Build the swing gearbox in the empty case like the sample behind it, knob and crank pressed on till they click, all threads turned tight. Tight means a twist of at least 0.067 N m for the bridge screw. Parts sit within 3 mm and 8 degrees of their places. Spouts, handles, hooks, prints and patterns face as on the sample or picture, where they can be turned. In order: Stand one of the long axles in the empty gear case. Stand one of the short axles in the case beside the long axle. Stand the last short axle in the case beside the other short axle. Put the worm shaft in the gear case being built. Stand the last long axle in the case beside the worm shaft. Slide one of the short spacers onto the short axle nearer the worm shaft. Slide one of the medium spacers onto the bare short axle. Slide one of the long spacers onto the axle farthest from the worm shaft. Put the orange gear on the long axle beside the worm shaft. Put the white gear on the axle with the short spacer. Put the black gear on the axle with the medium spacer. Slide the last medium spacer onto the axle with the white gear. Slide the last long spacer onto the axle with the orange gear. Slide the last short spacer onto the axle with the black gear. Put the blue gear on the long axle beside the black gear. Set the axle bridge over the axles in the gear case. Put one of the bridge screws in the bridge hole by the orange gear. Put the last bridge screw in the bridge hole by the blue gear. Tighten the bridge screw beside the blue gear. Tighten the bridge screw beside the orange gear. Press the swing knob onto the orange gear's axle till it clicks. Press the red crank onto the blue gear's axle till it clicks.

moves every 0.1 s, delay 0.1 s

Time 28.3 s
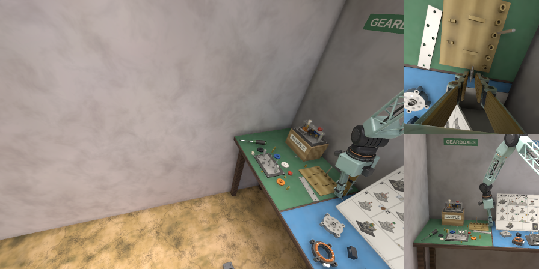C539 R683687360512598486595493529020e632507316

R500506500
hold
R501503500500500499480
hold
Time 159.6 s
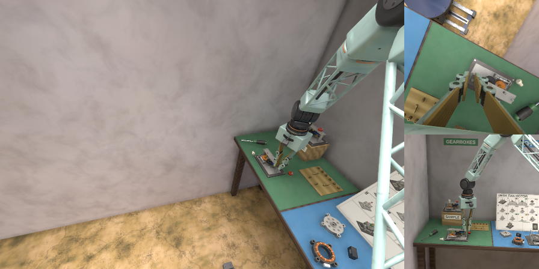C539 R612671393499600500447499585016e591492324

R509500503
R509500503
R509500503
R506500504
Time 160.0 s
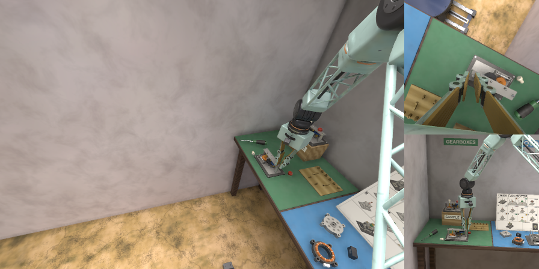C539 R614671395499600500447499585016e592494325

R501499504
R495496500
R491494495
R496495490
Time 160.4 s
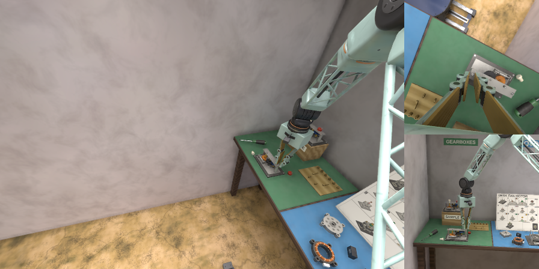C539 R613670396499600500447500585014e592494325

R503498489
R504502493
R501505498
R500505500
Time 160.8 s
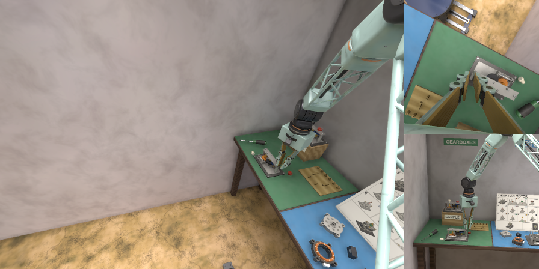C539 R614669392500600501447499585014e592491323

R500504500
hold
hold
R500500500
R500498501
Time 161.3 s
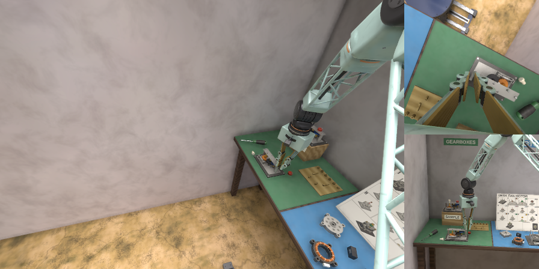C539 R614670392500600500447499585014e592492324

R497498505
R494499509
R495502507
R499503503
